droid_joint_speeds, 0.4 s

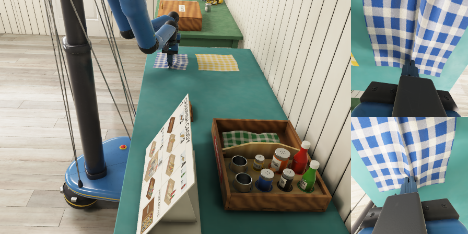R joints -50 26 69 -1 -94 -14, 413 173 23, 1 0 -100, 90 -44 1, 2. L joints 17 11 89 1 -100 -132, 493 337 22, 1 -1 -100, -90 43 -2, 2. Torso joints 707. Base. Camera -206 -1412 799, 32 76 -57, 93 -37 4

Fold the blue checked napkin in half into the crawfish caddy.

[-0.05, -0.04, 0.49, -0.12, -0.33, 0.01, 0.94, 0.04, -0.04, 0.47, 0.08, -0.25, 0.00, 0.95, 0.001, 0.000, 0.000, 0.000]
